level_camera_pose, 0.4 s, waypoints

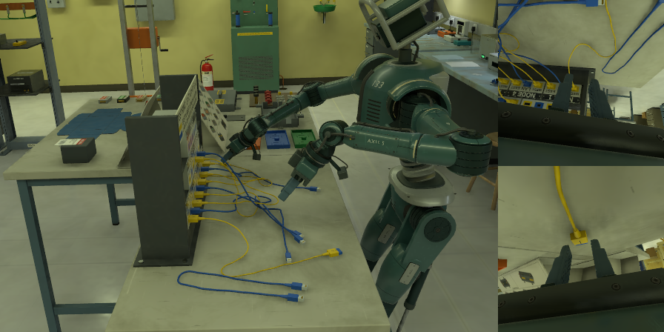R -113 723 1929, -61 71 37, -51 1 -86, 31. L 74 557 1217, -57 81 15, -26 0 -97, 25. Base. Camera 1615, -1 37 93, 100 3 0
R472681732439571537449501414031 L519639554443581515474500403025 B500500500

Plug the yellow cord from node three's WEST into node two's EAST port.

R470685733440571536449501414031 L518639554443581515474500403025 B500501500
